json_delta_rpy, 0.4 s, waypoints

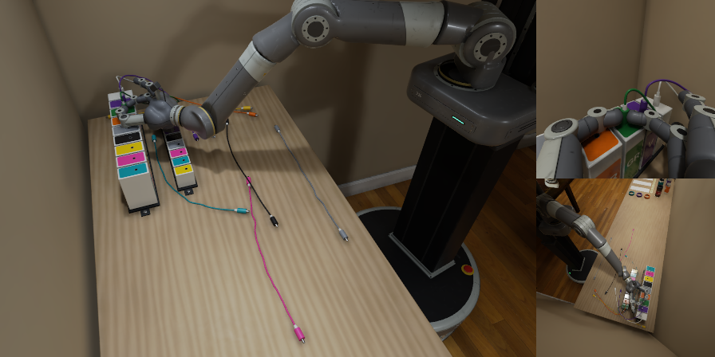R 805 -548 137, 64 -77 -6, -77 -64 1, 4, tips 0 -16 157, 30 95 176, 0 11 160, -30 95 176. Base. Camera 929 532 813, -35 -62 -70, -87 50 0

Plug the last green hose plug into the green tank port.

{"arm": {"position": {"x": -0.4, "y": -0.9, "z": -1.2}, "rotation": {"roll": 0.2, "pitch": 0.1, "yaw": -0.1}, "grip": 0.18, "thumb": {"thumb_x": 0.0, "thumb_y": -14.2, "thumb_z": 1.1}, "index": {"index_x": 0.0, "index_y": 21.2, "index_z": -12.2}, "middle": {"middle_x": 0.0, "middle_y": 15.5, "middle_z": -1.0}, "ring": {"ring_x": 0.0, "ring_y": 24.7, "ring_z": -15.4}}, "base": {"forward": 0.1, "left": 0.0, "turn_left": 0.0}}
